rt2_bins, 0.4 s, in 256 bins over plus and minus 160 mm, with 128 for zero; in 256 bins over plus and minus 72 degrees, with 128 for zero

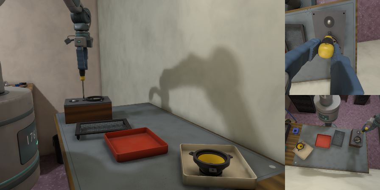R 286 535 1062, -1 0 -100, 22 98 0, 29. Base. Camera 365 -644 1140, 18 96 -19, 98 -19 -2

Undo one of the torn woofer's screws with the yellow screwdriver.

0 124 130 127 128 128 152 255 128 128 128
